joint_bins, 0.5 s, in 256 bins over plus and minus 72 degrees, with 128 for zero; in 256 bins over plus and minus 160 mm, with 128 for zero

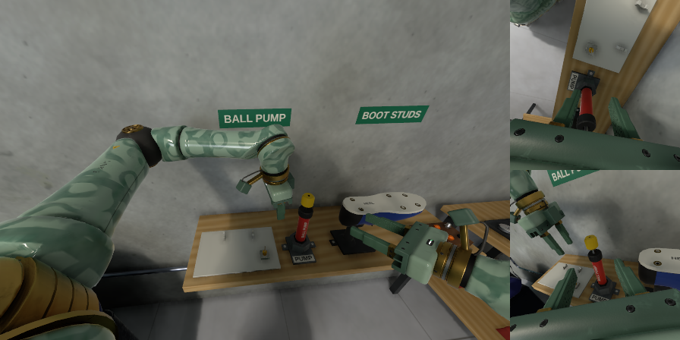R joints 53 31 -42 109 -112 50 -38, 540 1 249, 32 92 -23, 94 -33 0, 60. L joints 109 49 -93 112 -124 102 -11, 508 210 215, 19 -3 -98, 67 74 11, 46. Torso joints 264. Head 35 31. Camera 171 52 563, 70 49 -51, 58 -82 0

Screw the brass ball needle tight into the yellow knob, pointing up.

128 126 128 127 128 127 128 140 108 128 139 125 118 136 224 88 128 128 128
